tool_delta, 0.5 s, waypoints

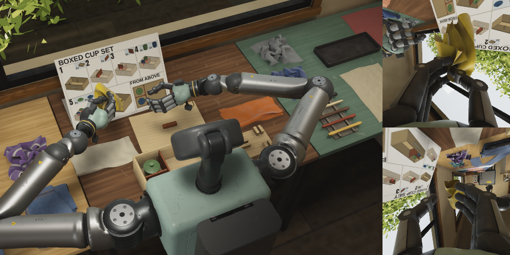R -71 1320 1183, -95 31 -4, 4 -1 -100, 35, tips 0 -27 145, 23 26 147, 0 25 146, -23 25 147. L -213 1247 1100, 32 20 93, -95 0 33, 0, tips 0 14 143, 23 3 144, 0 -3 147, -23 4 145. Base. Camera 1554, 4 78 62, 100 -5 0

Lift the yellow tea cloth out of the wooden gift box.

R492499511506500502499t500500500i500500500m500500500r500500500 L500500503487500497500t500496499i500500500m500505498r500500500 B500500500
